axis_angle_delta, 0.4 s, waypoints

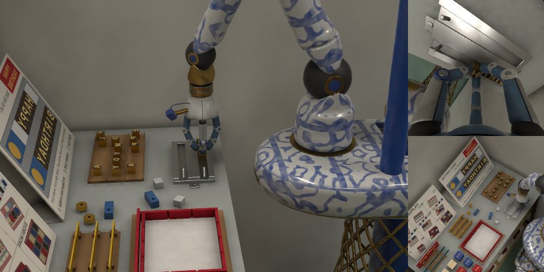R 350 -94 50, 0 1 -100, -2 -100 -1, 17, tips 0 -15 146, 15 8 147, -15 9 146. Base. Camera 454 1406 851, -6 -89 -46, -100 8 -2

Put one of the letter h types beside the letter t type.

position: 0.2 0.0 -0.7; rotation: 0.01 0.02 -1.00 0.5; gripper: 0.3; thumb: 0.0 0.7 -0.3; index: -1.2 -0.6 -0.6; middle: 1.3 -0.5 -0.6
